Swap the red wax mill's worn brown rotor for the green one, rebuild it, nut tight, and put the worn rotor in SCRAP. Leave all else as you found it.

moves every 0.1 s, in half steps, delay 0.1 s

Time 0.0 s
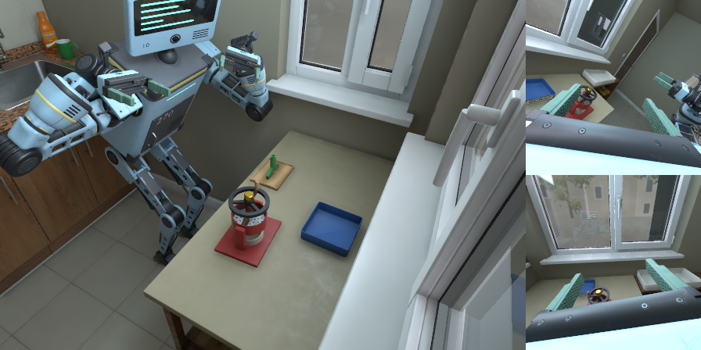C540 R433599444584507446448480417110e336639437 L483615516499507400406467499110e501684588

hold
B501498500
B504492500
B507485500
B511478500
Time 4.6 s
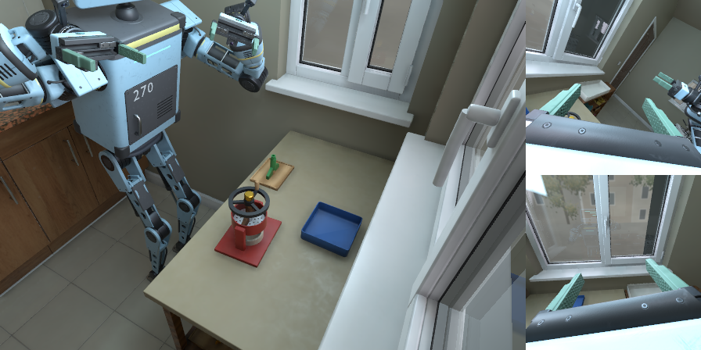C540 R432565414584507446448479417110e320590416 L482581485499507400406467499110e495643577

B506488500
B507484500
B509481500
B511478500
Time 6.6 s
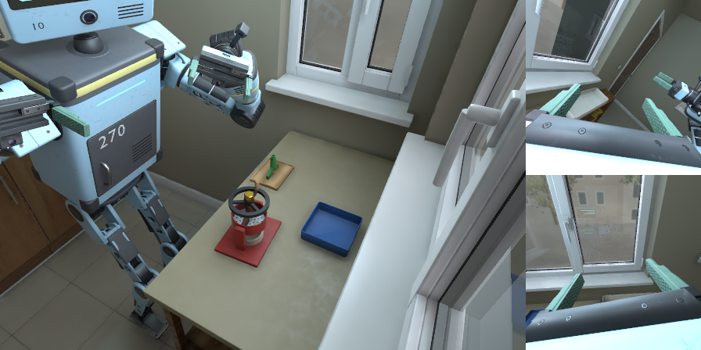C540 R429565343584507446448480417110e317590347 L478580415500507400406467498110e491643508

B512475500
B510478501
B509482501
B507486500
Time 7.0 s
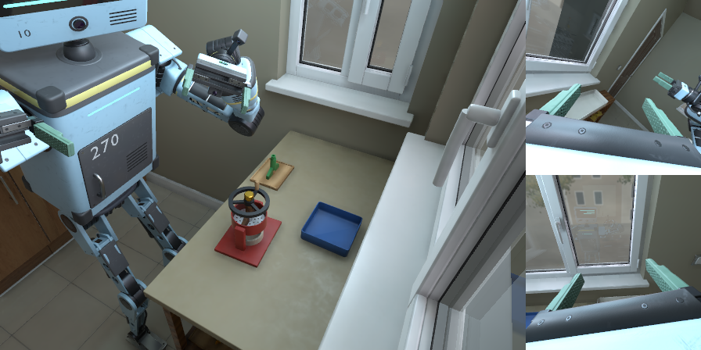C540 R428565331584507446449480417110e316590335 L477580403500507400406467498110e490643496

B505489500
B503493500
hold
hold
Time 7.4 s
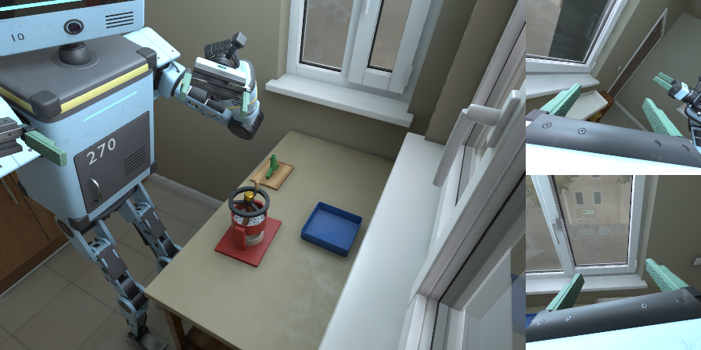C540 R428565327584507446449480417110e316590329 L477580399500507400406467498110e490643491

hold
hold
hold
hold
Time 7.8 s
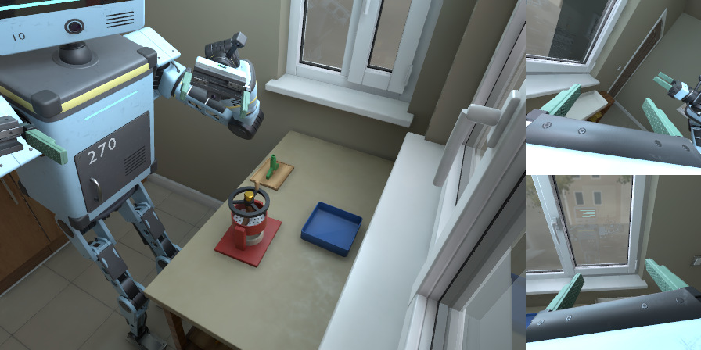C540 R428564328584507446448479417110e316590329 L477580399500507400406467498110e490643491

hold
hold
hold
R499502498
R501506493503500501500
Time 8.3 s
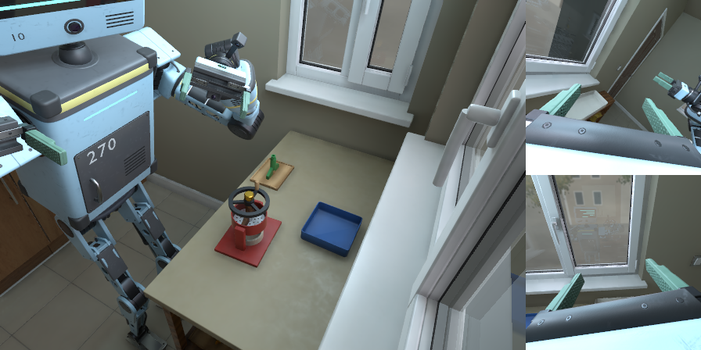C540 R428564327584507446448479417110e316590329 L477580399500507400406467498110e490643491

R502512490505500502500
R504520485509500501500e505514496
R507528480512500502500e505524491
R509536476512500503500e509528490
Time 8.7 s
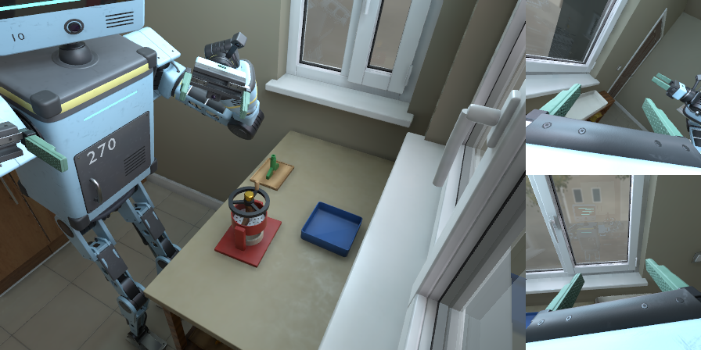C540 R428567325584510447449482416110e316592328 L477580399500507400406467498110e490643491

R513544475515498504500e512534488
R517550478518498506500e513538486
R522556480520496507500e520540485
R530568483521494508500e524546485
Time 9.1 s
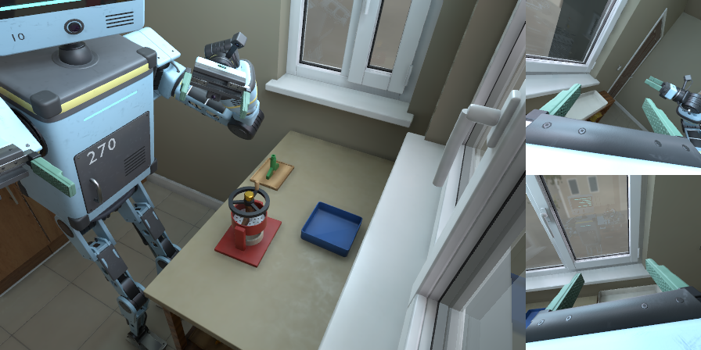C540 R431576320584518449450490414110e319600325 L477580399500507400406467498110e490643491

R535572489523494508500e530546485
R541578495522492510500e534546483
R547578508523488512500e543544484
R554586520522486515500e554544483
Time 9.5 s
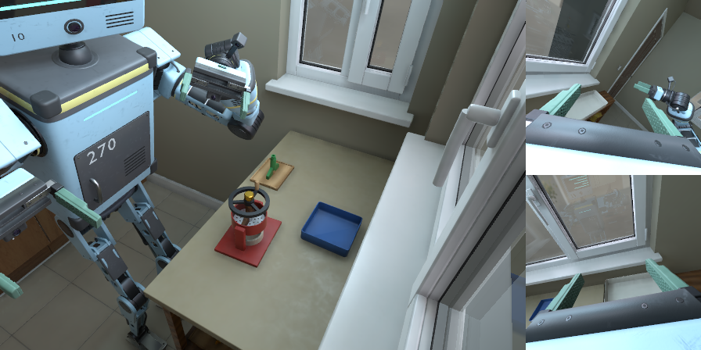C540 R438591318585531457455502411110e325609322 L477580399500507400406467498110e490643491

R559588531520484515500e556544484
R563586540517480514500e562542488
R564584553516478517500e565536489
R564582564514478518500e570528492
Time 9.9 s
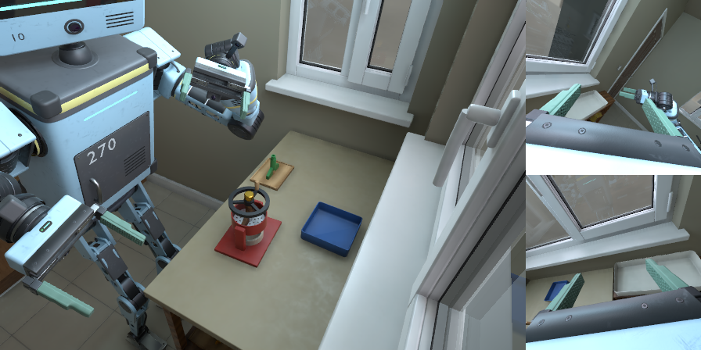C540 R451610324585546474466511407110e338619319 L477580399500507400406467498110e490643491

R562580574511476519500e574522494
R559578581508474518500e575518498
R554572586506474519500e574512501
R547570589502474519500e575506503
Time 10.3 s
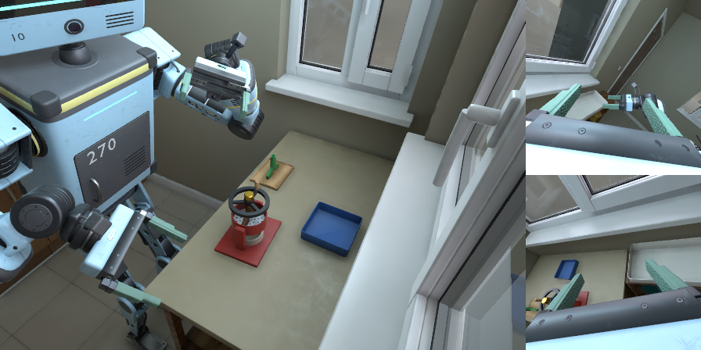C540 R465628339581559493481515403110e353624318 L477580399500507400406467498110e490643491

R540566587498474520500e574500505
R533564582495474519500e570496507
R527554578494476518500e565492509
R519554570494478518500e561490511
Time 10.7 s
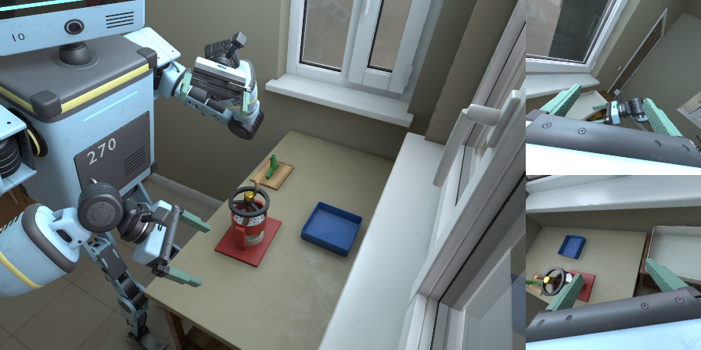C540 R474642358571570507498512401110e369624319 L477580399500507400406467498110e490643490

R514548564492480517500e555486511
R510548554491482515500e551486513
R507540547490484513500e542486512
R504536540489486511500e538486512
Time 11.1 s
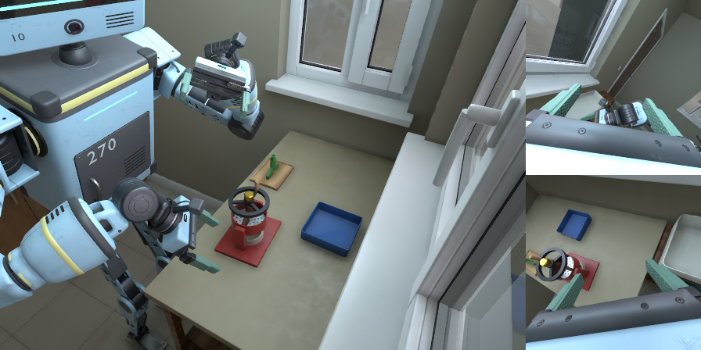C540 R477652371561578513510508401110e382622321 L477580399500507400406467498110e490643490

R502528530491488508500e531486511
R499526522492490508500e525490507
R498518516494492507500e518492506
R498512512e513494505
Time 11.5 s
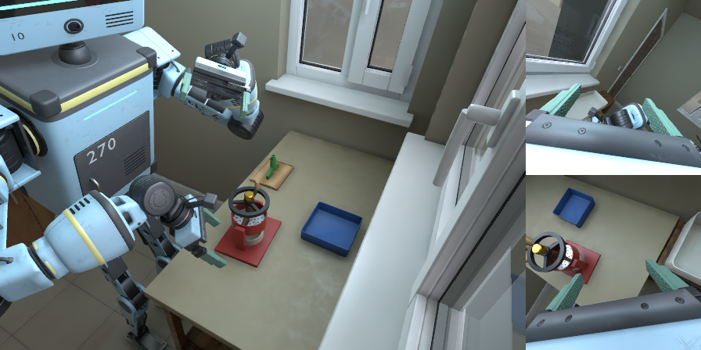C540 R478660379553584512521501402110e389619324 L477580399500507400406467498110e490643491

R501504506498498501500
hold
hold
R500498500500500500460 L495512493506504484460
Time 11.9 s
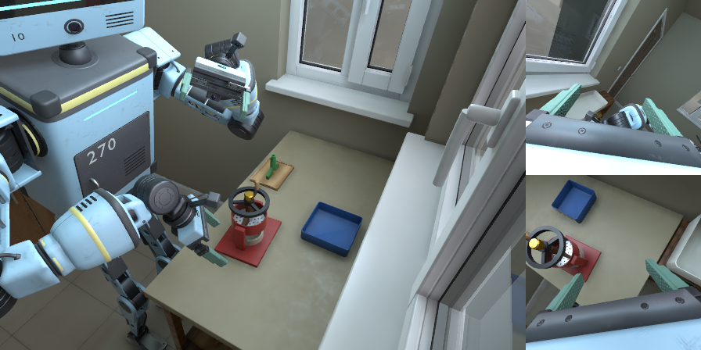C540 R478662381551585512523500403110e391618324 L477580399500507400406467498110e490643491

R500500500501500502460 L488526488513508468460
R500500500500500500460 L483540481517512454460
R500500500500500500460 L481550480521516443460
R500500500500500500460 L481554480525520437464
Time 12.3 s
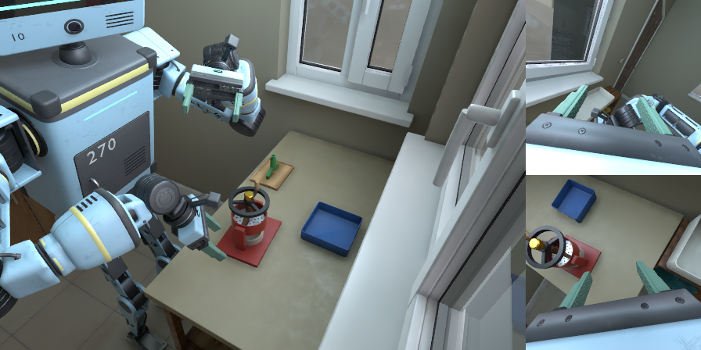C540 R478662381551585512523500403072e391618324 L475585397497515401401488501080e491640492

R500500500500500500473 L482556484525522437500
L486560488524524435500
R500500500 L491562493524528435500
L494562496525532437500
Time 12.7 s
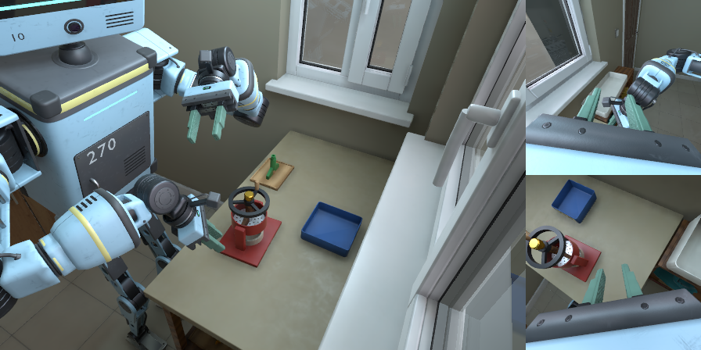C540 R478662381551585512523500403031e391618324 L471598393493535407407533519044e494633495

L496564500526534439500
L500566504526536439500
L504564509526540439500
L508564514526542443500
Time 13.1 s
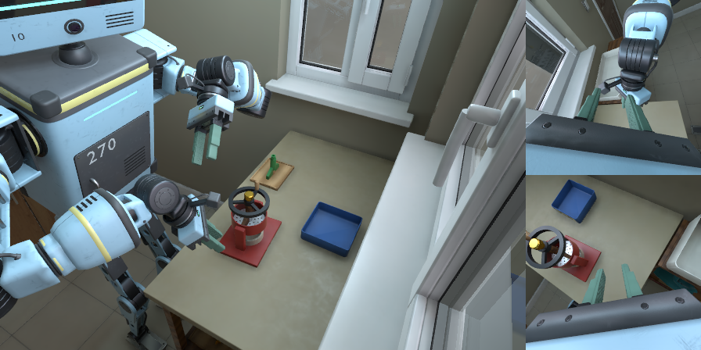C540 R478662381551585512523500403031e391618324 L470612393492556417439563548044e496627496

L512564517527544445500
L516564522527548447500
L518562527529550451500
L522560532530552452500
